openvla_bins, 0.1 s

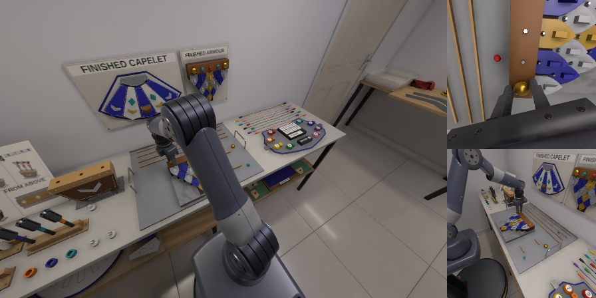R -264 60 761, 0 70 71, 75 47 -46, 34. Base. Camera 675, 0 -70 -72

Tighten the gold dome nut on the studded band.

128 128 128 128 123 123 39 128 128 128
